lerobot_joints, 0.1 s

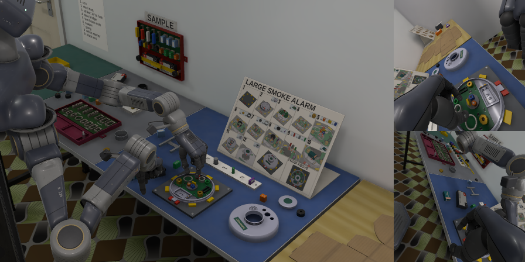R joints 73 63 -85 119 87 -74 -31, 364 -153 98, 0 1 -100, 30 95 1, 18, tips 15 23 124, 15 70 126, 6 43 75, -10 40 66, -22 39 60. L joints 12 60 -69 78 55 -62 4, 531 -83 65, 1 -5 -100, -59 81 -4, 12, tips 16 -28 125, 16 -65 126, 7 -44 67, -10 -42 60, -22 -40 55. Torso joints 551. Base. Camera 209 -1402 1070, 21 82 -53, 97 -25 -1
{"right_j1.pos": 72.5, "right_j2.pos": 62.7, "right_j3.pos": -85.1, "right_j4.pos": 118.6, "right_j5.pos": 86.7, "right_j6.pos": -74.2, "right_j7.pos": -30.8, "right_grip.pos": 19, "right_thumb_x.pos": 15.0, "right_thumb_y.pos": 23.4, "right_thumb_z.pos": 124.3, "right_index_x.pos": 14.9, "right_index_y.pos": 70.1, "right_index_z.pos": 125.5, "right_middle_x.pos": 6.2, "right_middle_y.pos": 43.5, "right_middle_z.pos": 74.6, "right_ring_x.pos": -9.9, "right_ring_y.pos": 40.2, "right_ring_z.pos": 66.1, "right_little_x.pos": -21.7, "right_little_y.pos": 39.2, "right_little_z.pos": 59.6, "left_j1.pos": 12.2, "left_j2.pos": 60.4, "left_j3.pos": -69.5, "left_j4.pos": 78.4, "left_j5.pos": 54.9, "left_j6.pos": -61.9, "left_j7.pos": 3.8, "left_grip.pos": 13, "left_thumb_x.pos": 15.9, "left_thumb_y.pos": -27.6, "left_thumb_z.pos": 124.9, "left_index_x.pos": 15.6, "left_index_y.pos": -65.3, "left_index_z.pos": 125.9, "left_middle_x.pos": 6.8, "left_middle_y.pos": -44.1, "left_middle_z.pos": 67.2, "left_ring_x.pos": -10.1, "left_ring_y.pos": -41.7, "left_ring_z.pos": 60.3, "left_little_x.pos": -21.6, "left_little_y.pos": -40.4, "left_little_z.pos": 54.8, "t1.pos": 551.1, "forward.pos": 0.0, "left.pos": 0.0, "turn_left.pos": 0.0}

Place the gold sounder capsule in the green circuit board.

{"right_j1.pos": 64.5, "right_j2.pos": 61.3, "right_j3.pos": -86.9, "right_j4.pos": 121.2, "right_j5.pos": 80.9, "right_j6.pos": -71.5, "right_j7.pos": -22.8, "right_grip.pos": 19, "right_thumb_x.pos": 15.1, "right_thumb_y.pos": 23.8, "right_thumb_z.pos": 124.4, "right_index_x.pos": 14.6, "right_index_y.pos": 70.1, "right_index_z.pos": 125.5, "right_middle_x.pos": 6.5, "right_middle_y.pos": 43.6, "right_middle_z.pos": 74.0, "right_ring_x.pos": -10.5, "right_ring_y.pos": 40.3, "right_ring_z.pos": 65.8, "right_little_x.pos": -21.1, "right_little_y.pos": 39.3, "right_little_z.pos": 58.9, "left_j1.pos": 20.1, "left_j2.pos": 59.4, "left_j3.pos": -70.5, "left_j4.pos": 85.9, "left_j5.pos": 52.9, "left_j6.pos": -65.1, "left_j7.pos": 8.1, "left_grip.pos": 30, "left_thumb_x.pos": 14.8, "left_thumb_y.pos": -14.4, "left_thumb_z.pos": 124.4, "left_index_x.pos": 14.5, "left_index_y.pos": -79.0, "left_index_z.pos": 125.4, "left_middle_x.pos": 6.3, "left_middle_y.pos": -45.1, "left_middle_z.pos": 70.1, "left_ring_x.pos": -10.1, "left_ring_y.pos": -40.2, "left_ring_z.pos": 63.8, "left_little_x.pos": -21.2, "left_little_y.pos": -39.0, "left_little_z.pos": 57.7, "t1.pos": 551.4, "forward.pos": 0.0, "left.pos": 0.0, "turn_left.pos": 0.0}
